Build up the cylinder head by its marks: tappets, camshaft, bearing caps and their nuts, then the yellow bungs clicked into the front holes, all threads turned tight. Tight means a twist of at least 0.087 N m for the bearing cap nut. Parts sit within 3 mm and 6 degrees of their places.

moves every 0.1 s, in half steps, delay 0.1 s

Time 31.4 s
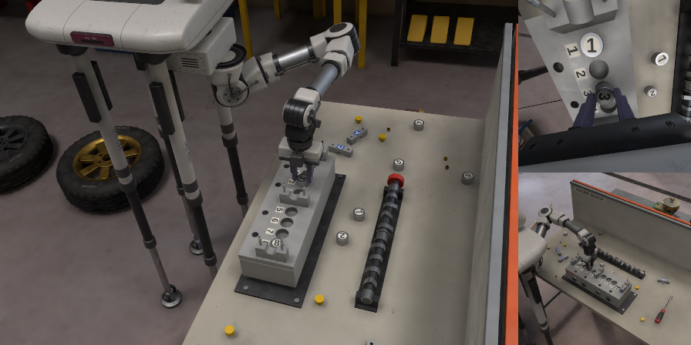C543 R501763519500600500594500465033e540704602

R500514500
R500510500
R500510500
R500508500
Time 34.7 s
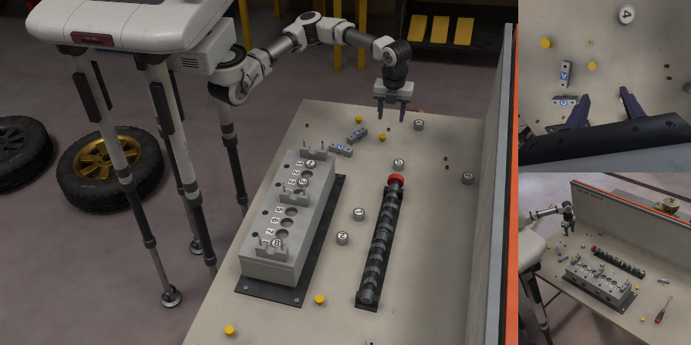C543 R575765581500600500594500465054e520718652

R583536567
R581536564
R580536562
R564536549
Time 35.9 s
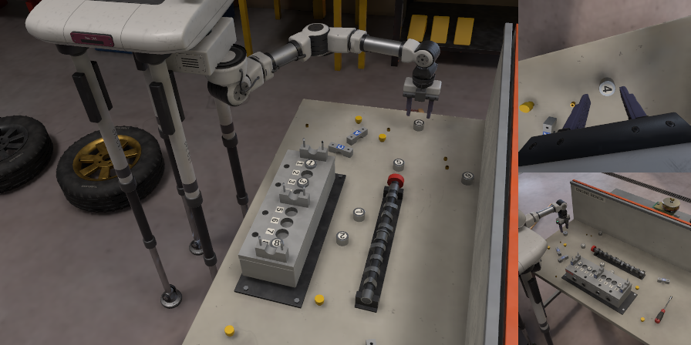C543 R604783605500600500594500465054e524726648

R502510499
R502520496
R502530496
R505532497
R503528498
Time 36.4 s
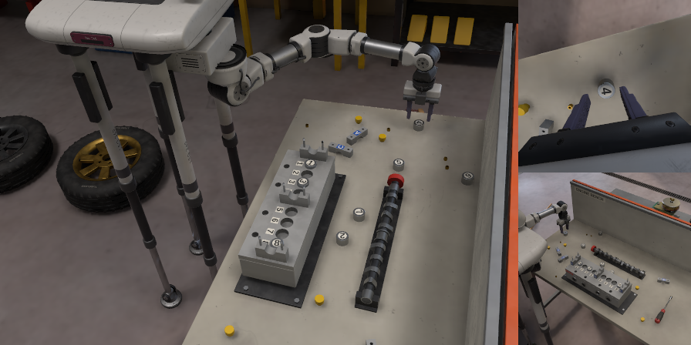C543 R604786605500600500594500465054e524728647

R501520497
R499512498
hold
hold
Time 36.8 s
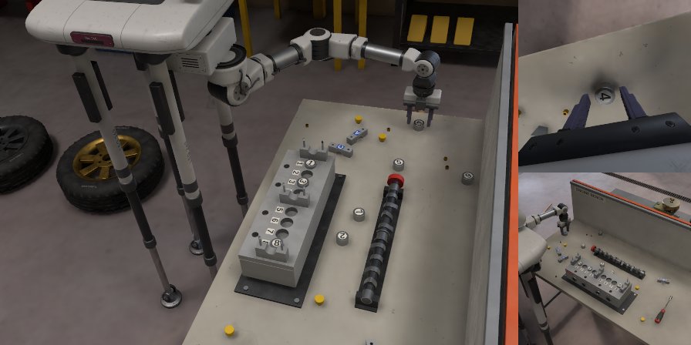C543 R605791604500600500594500465054e524730647

hold
R500498500500500500468
hold
hold
hold
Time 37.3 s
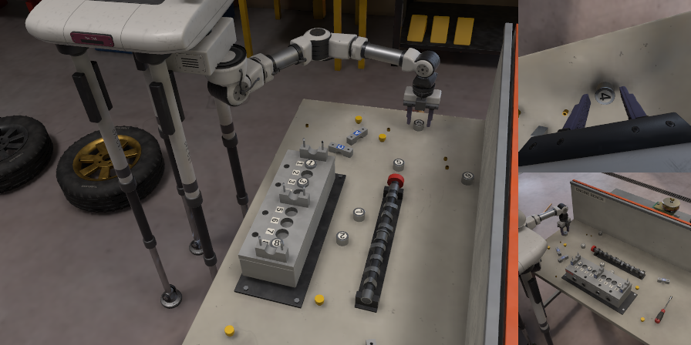C543 R605791604500600500594500465053e524730647

hold
hold
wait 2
R500490500
R500474500
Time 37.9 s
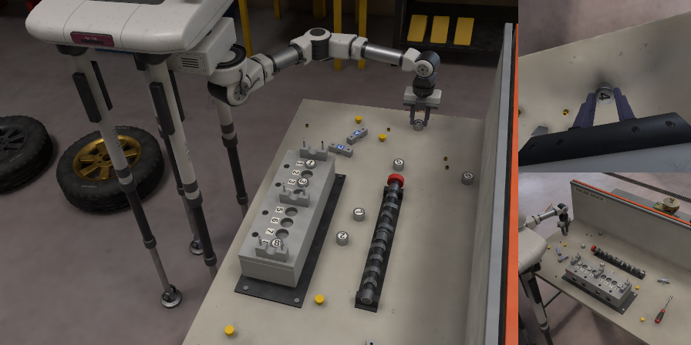C543 R605791604500600500594500465033e524730647

R483460485
R456454462
R433454444e486486522
R422458434
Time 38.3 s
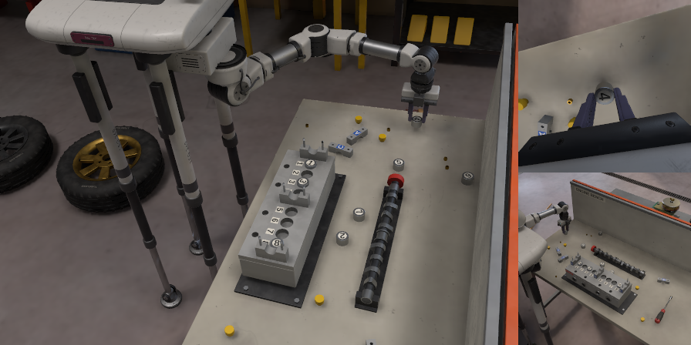C543 R602785602500600500594500465033e523727648

R417460430
R417460430
R417458430
R419458429
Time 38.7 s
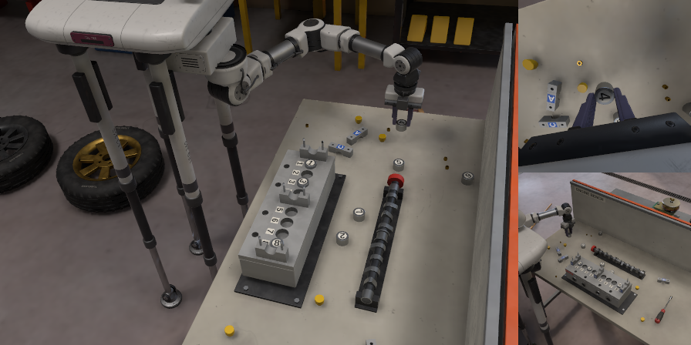C543 R584775586500600501594500465033e521723651

R418460427
R418460427
R417460430
R417458430
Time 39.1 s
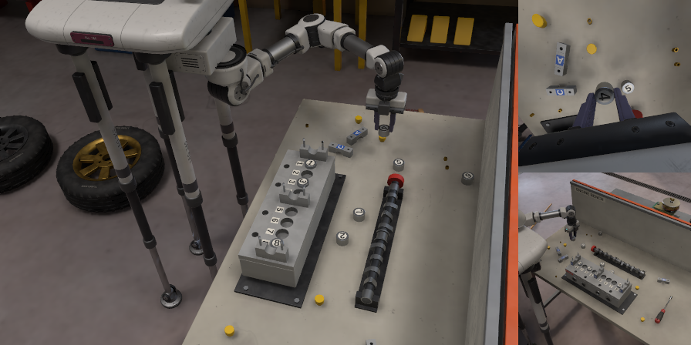C543 R566766570500600501594500465033e522718649

R417458430
R419458429500500500500e524476460
R419460429
R419462429
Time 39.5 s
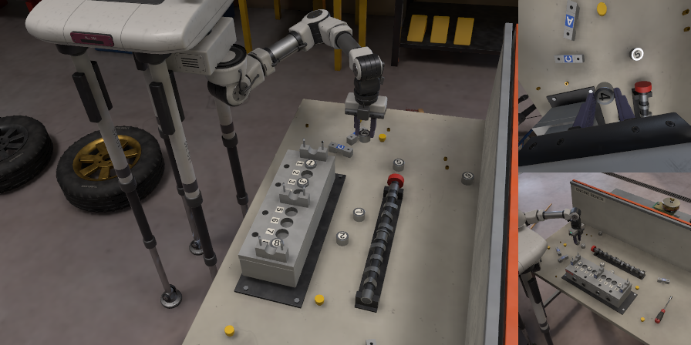C543 R549758555500600500594500465033e526712642

R419462429
R416464429
R415468427
R415472427
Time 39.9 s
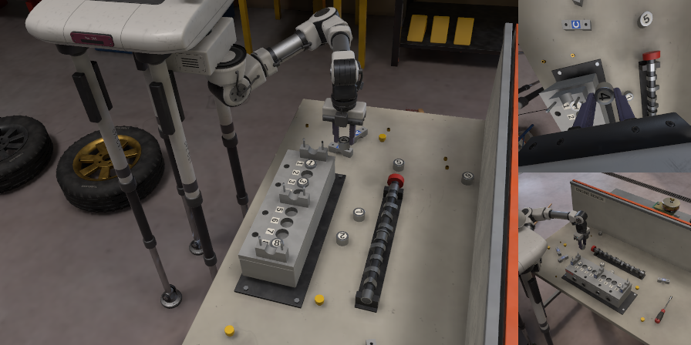C543 R531750540500600501594500465033e532705630

R415476427
R415478427
R415484427
R416494429
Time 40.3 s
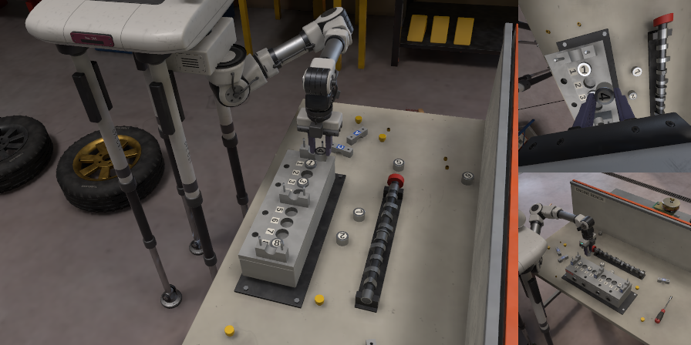C543 R513744524500600501594500465033e536696611

R431524440
R456566462
R479582483
R494570494
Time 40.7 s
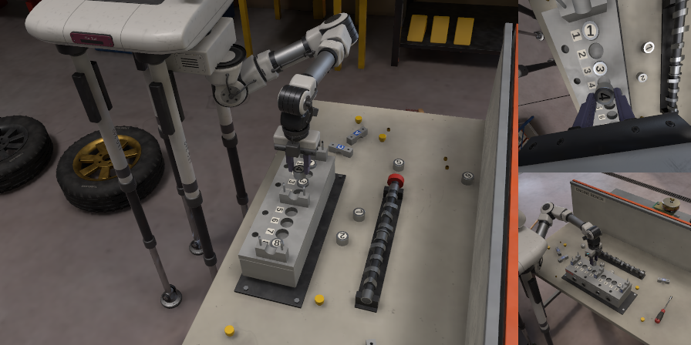C543 R499747512500600501594500465033e537693593

R500546500
R500526500
hold
R500502500
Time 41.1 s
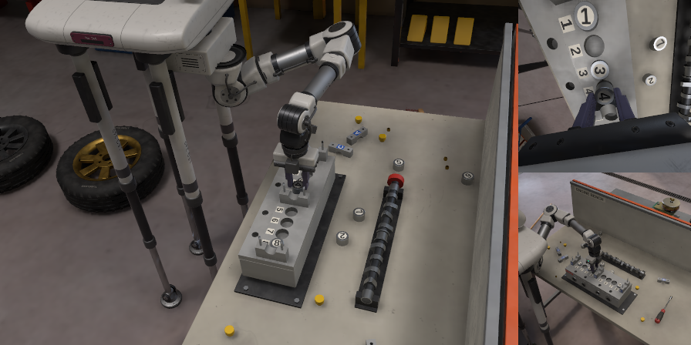C543 R498761510500600500594500465033e539698592

hold
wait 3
R500502500
R500506500
R500510500
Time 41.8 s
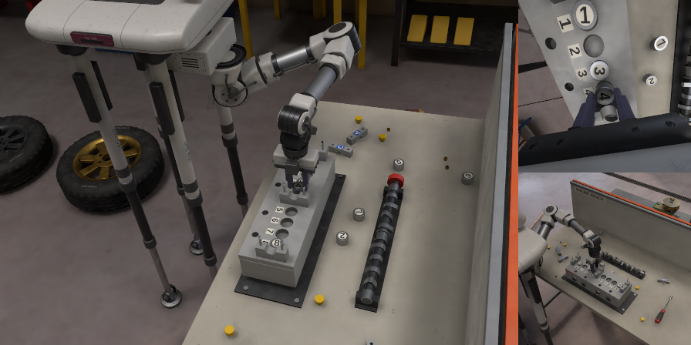C543 R498762510500600500594500465033e539698592

R501510502
R501510502
R500512500
R500512500
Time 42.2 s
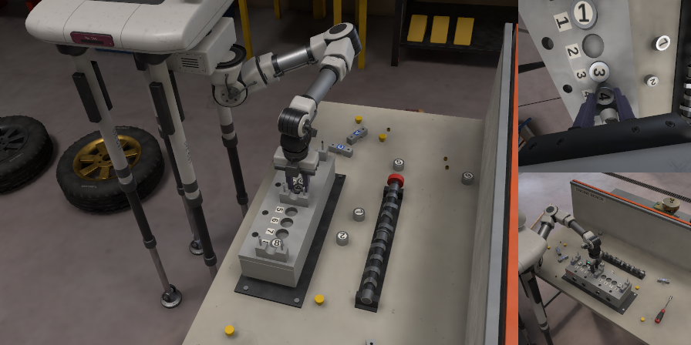C543 R498764510500600500594500465033e539699592

R500510500
R498510501
R498510501
R500508500
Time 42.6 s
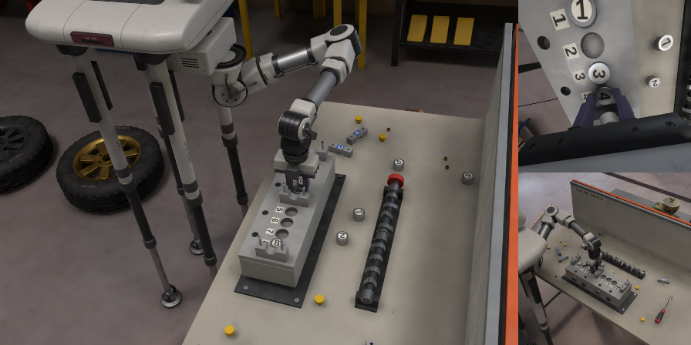C543 R498766511500600500594500465033e539700591

hold
hold
R500500500
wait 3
R500500500500500500511
hold
hold
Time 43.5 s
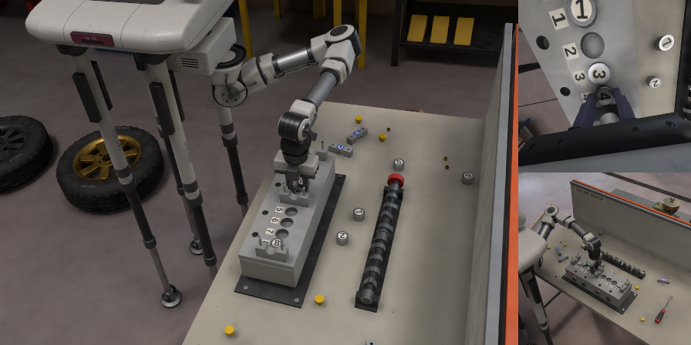C543 R498767511500600500594500465033e539700591

hold
hold
hold
R500494500
R501480502502500499500
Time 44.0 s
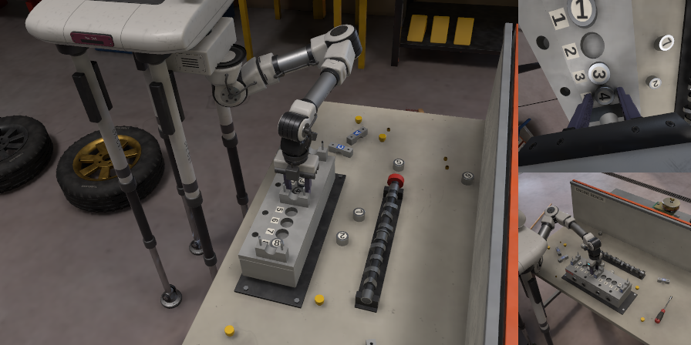C543 R498767511500600500594500465044e539700591

R503458501505500497500
R504430502506500498500
R517420503504504499510
R551434512503514498500
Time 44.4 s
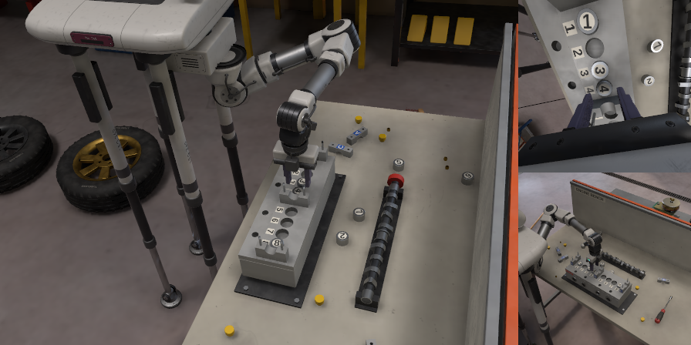C543 R498755511501600503594500465044e538696591

R582464518505522497500
R598496521506528498500
R604520522506532498500
R607528523505532497500
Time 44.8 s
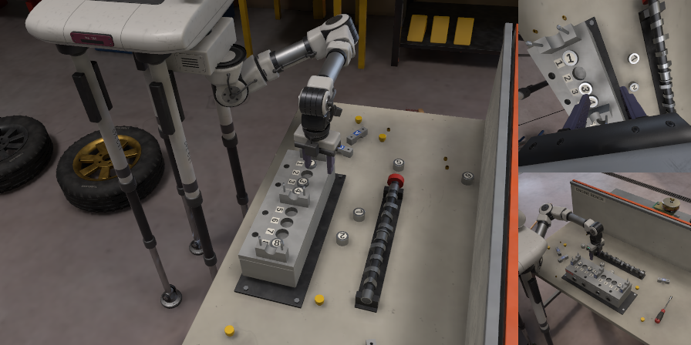C543 R516750515503600506586501449054e537695598

R607528523502532496500
R607528520502532496500
R607528520504532495500
R605528521504532495500
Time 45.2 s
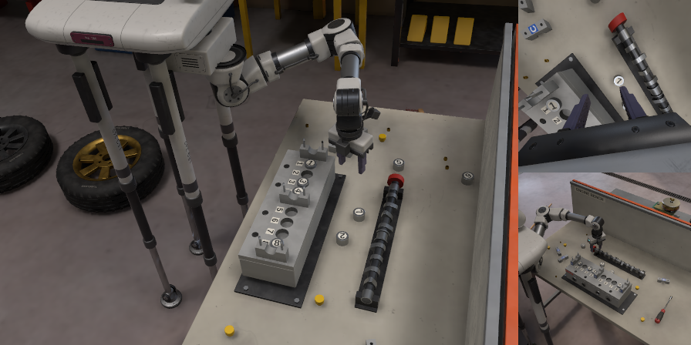C543 R539756520507599507572500430054e539703606

R607526523504532495500
R608526521504532495500
R607528520502532496500
R607528520501532494500
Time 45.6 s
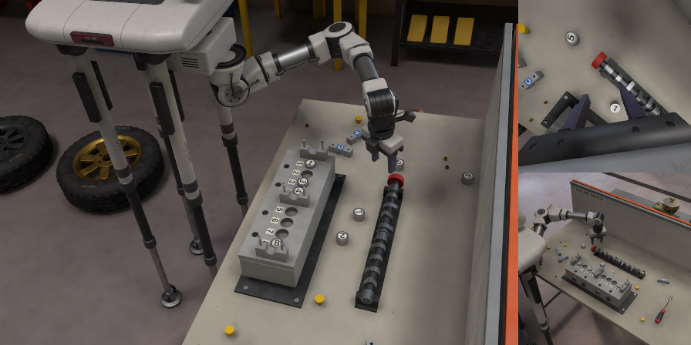C543 R562761525511599508553501415054e539707609

R607526520501532494500
R606526518501532494500
R605526516501532494500
R606528518500534493500
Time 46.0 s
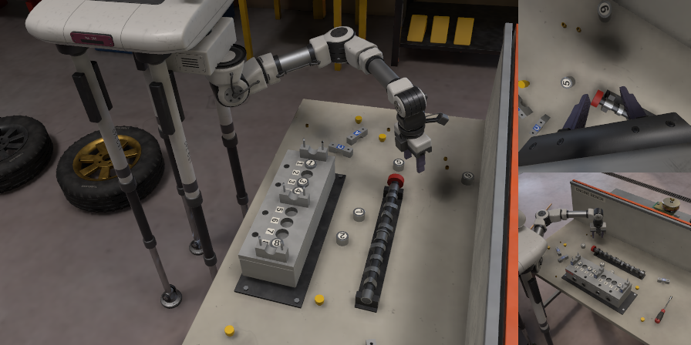C543 R585767529516598506532501405054e540712610

R606528518500534493500
R606526518500532493500
R605526516498532494500
R604528515498532494500
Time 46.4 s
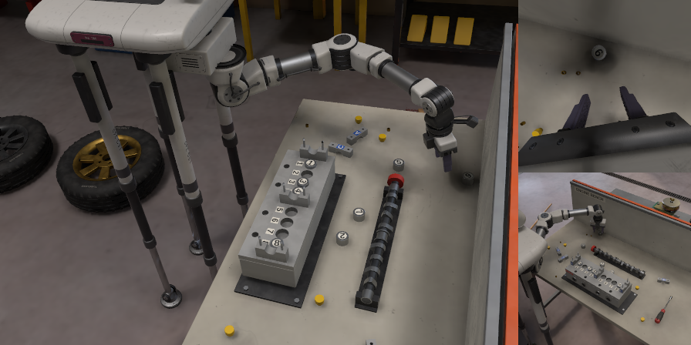C543 R607773534521598502509501400054e541716607

R587530512500526493500
R551534504500518493500
R523532499498510494500
R508522497498504494500
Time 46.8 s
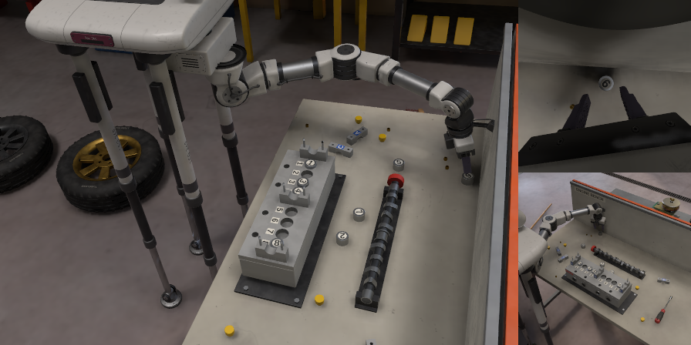C543 R622780537525597499492501400054e543722601

R503510498498502494500
R501504497
hold
hold
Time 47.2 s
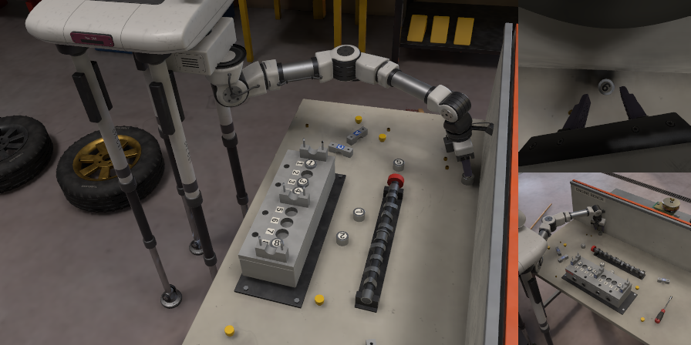C543 R623782537528596497490500400054e542723603

R503510498
R507520496
R510528493
R510532493
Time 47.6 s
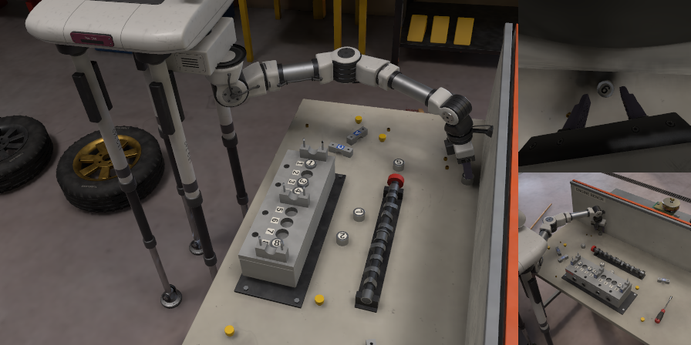C543 R624785536528596497490500400054e543725602

R506528498
R502522499
R502512499
hold
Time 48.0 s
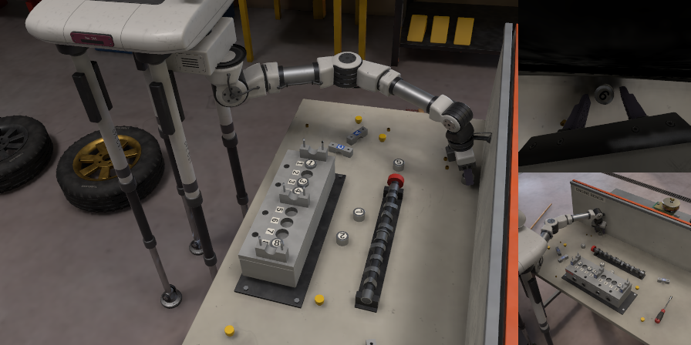C543 R625790536528596497490500400054e543728599

hold
hold
R500500500500500500468
hold
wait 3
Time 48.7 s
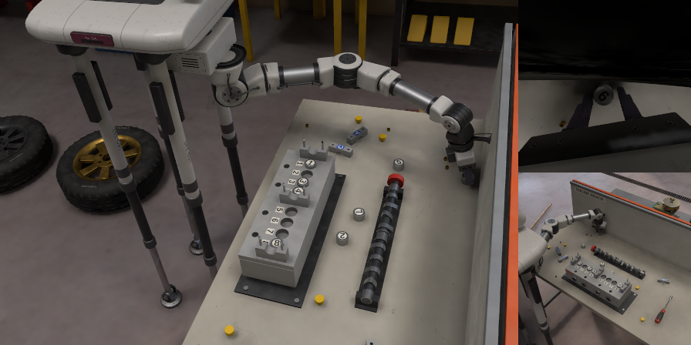C543 R625791535528596497490500400038e543728599

hold
R498490501
R498472501
R480458492500498500500
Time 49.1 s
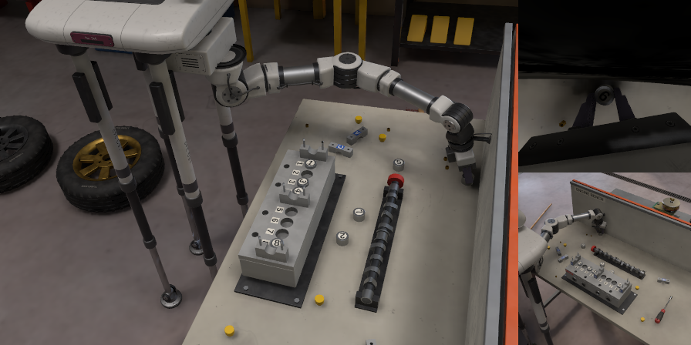C543 R625790535528596497490500400033e543728599

R445456479500496500500
R418458471500496500500e498474533
R404460468501496502500e495480532
R399462464501494502500e496474519
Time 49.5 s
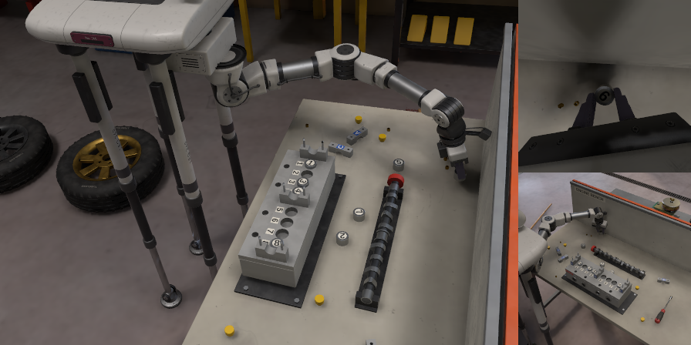C543 R618782532528596498492500400033e542722604

R398462462500494500500
R397462465500494500500
R397462465499494503500
R398462462499494503500
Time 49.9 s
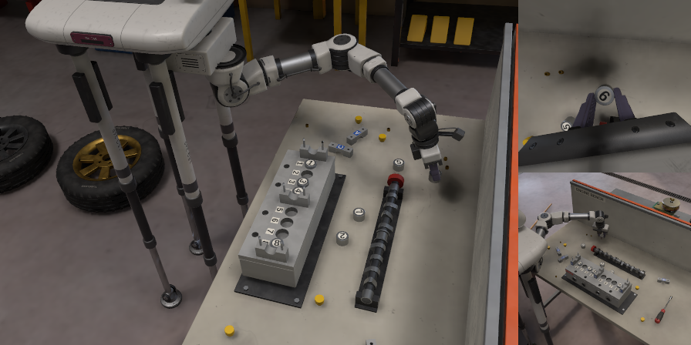C543 R594773524529596499497500400033e541716608

R397464461501496502500
R398462462500496500500
R398462462500494500500
R398462462501494502500
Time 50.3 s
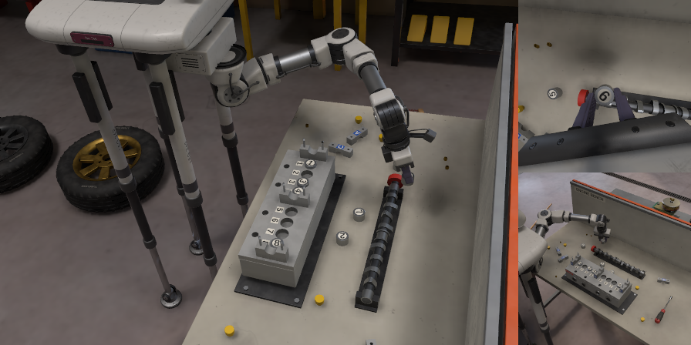C543 R572765516528596500500500400033e541710606

R398462462501494502500e499480460
R399462464500494500500
R399462464500494500500
R400462461
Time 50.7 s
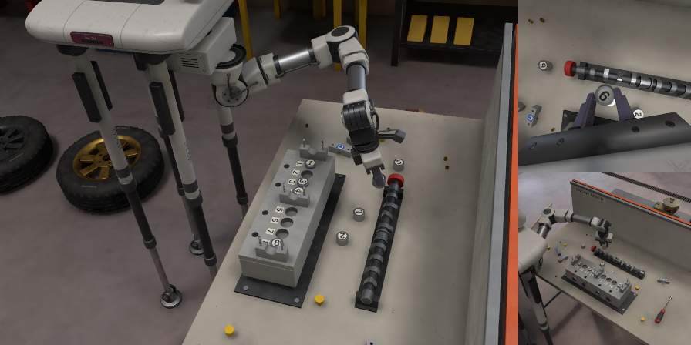C543 R550757508528596502505500400033e540704598

R400462461500496500500
R399464464500494500500
R399462464501494502500
R398464462501494502500
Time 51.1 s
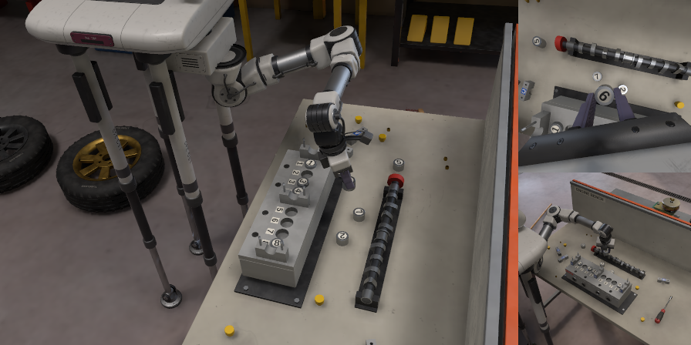C543 R528749499528596503509500400033e538698585

R398466462
R399482464500496500500
R399508464498494501500
R407538466498494501500
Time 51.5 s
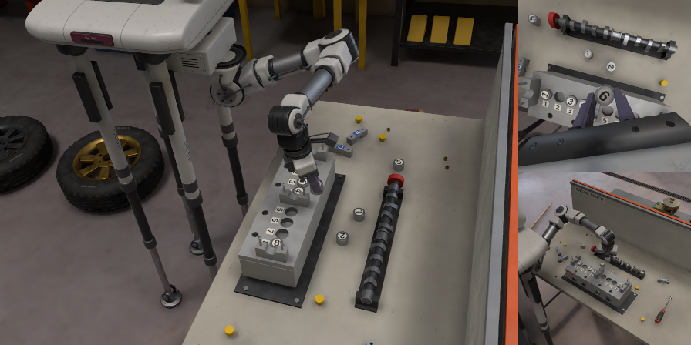C543 R509743492528596504511501401033e533692569

R420562470500496500500
R441568480500496500500
R466560489
R488542496
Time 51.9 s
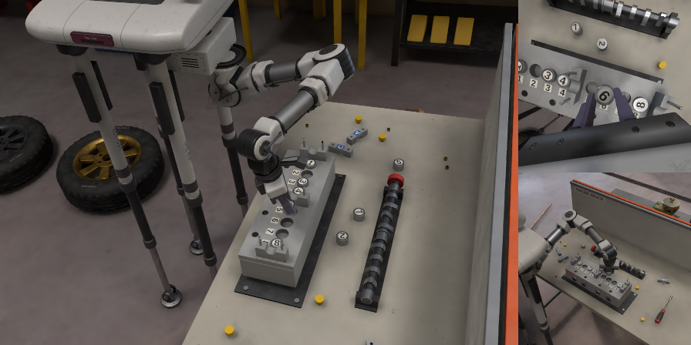C543 R489754485528596505516501401033e529694554

R497524499
R500510500
hold
hold
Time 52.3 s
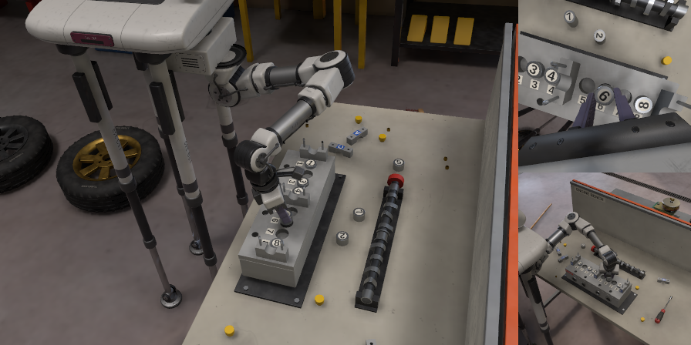C543 R488760484527596505516500401033e529697552

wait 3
R500502500
R500506500
R500508500
R500510500
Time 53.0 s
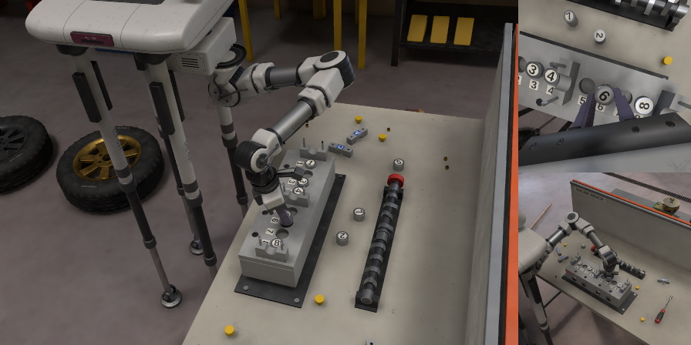C543 R488761484527596505516500401033e529698552

R498510501
R498510501
R500508500
R500508500
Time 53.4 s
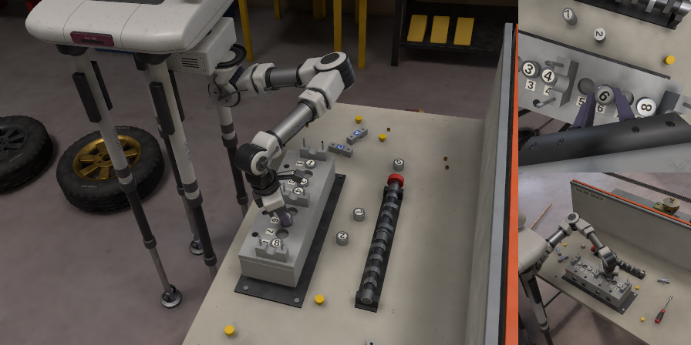C543 R488763484527596505516500401033e529699552

R500510500
R500510500
R500510500
R500510500
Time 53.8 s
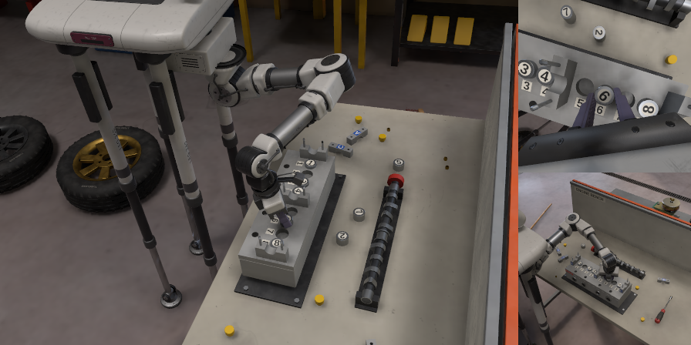C543 R488765484527596505516500401033e529700552

R500508500
hold
hold
R500500500
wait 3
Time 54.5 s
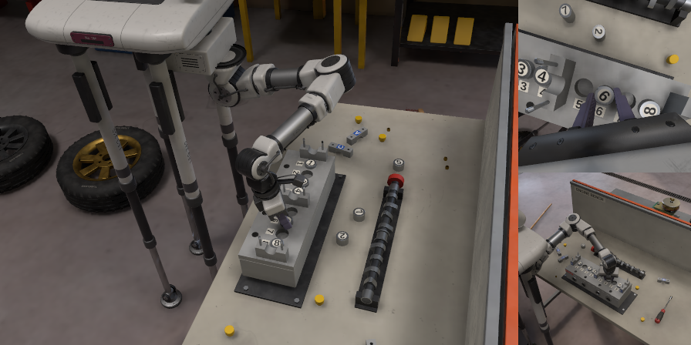C543 R488766484527596505516500401033e529700552

R500500500500500500511
hold
hold
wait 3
R500494500
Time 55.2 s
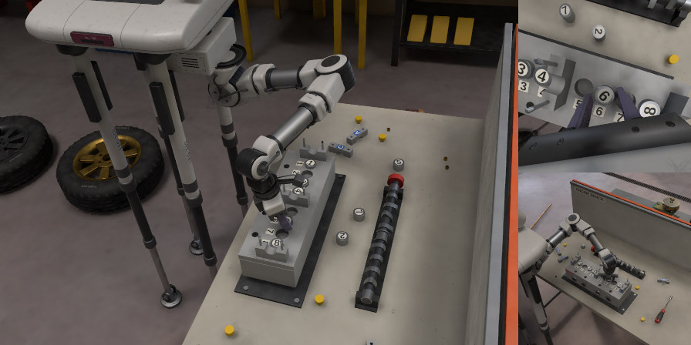C543 R488766484527596505516500401044e529700552

R499482498501498504500
R504464499498496508510
R521444503498494508500
R544438504498490508500
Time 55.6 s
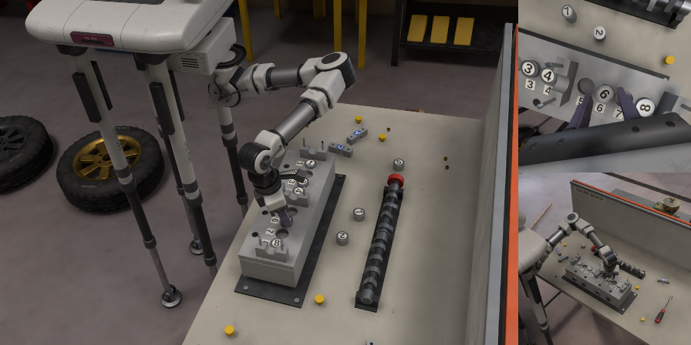C543 R488761484524597504518500402044e530699553

R572458507498488508500
R594482507498488508500
R602498509498488508500
R602506509498488508500
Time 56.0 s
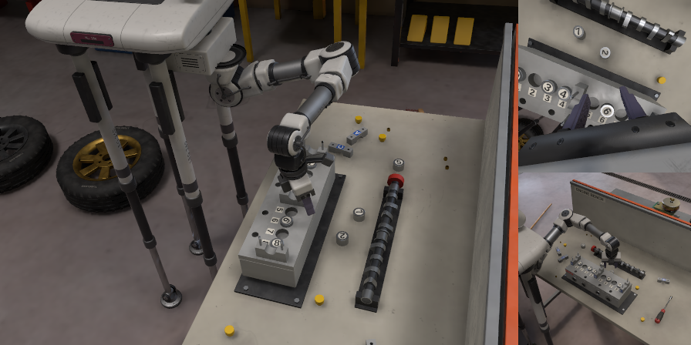C543 R505753486517598505526500404054e534697564

R599518508497488507500
R584540507497488507500
R554570505497488507500
R526592502497488507500
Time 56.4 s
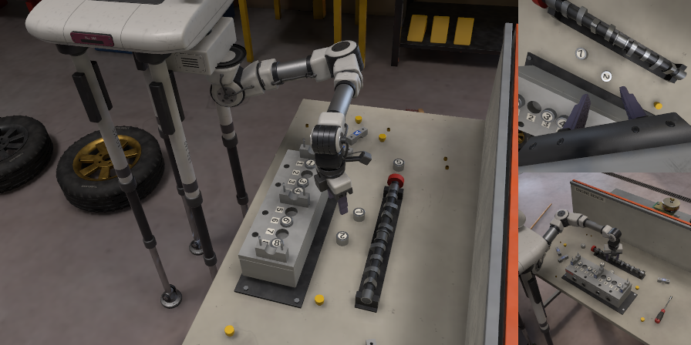C543 R524759488511599504535500406054e538703573

R507598500497490507500
R497588499497492507500
R496564501496494508500
R497540499496498508500
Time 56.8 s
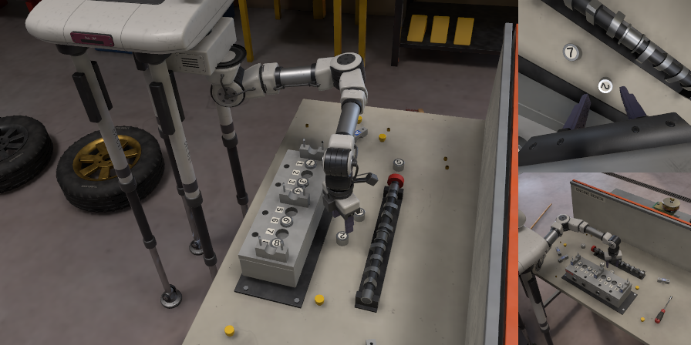C543 R525779488505600503541501409054e541714575

R497522499496500508500
R499510498497500507500
hold
hold
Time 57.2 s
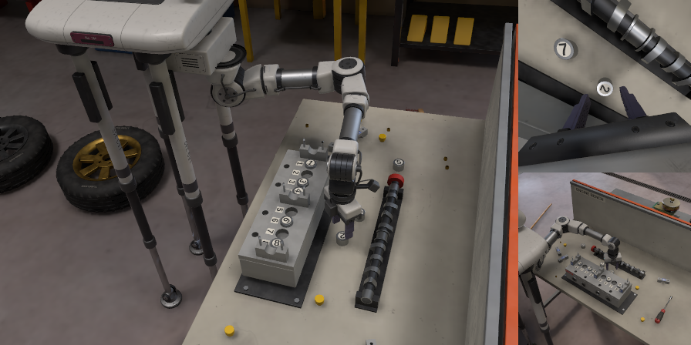C543 R525783488500600501542500409054e542719577

R497510499
R497522499
R497530499
R499530498
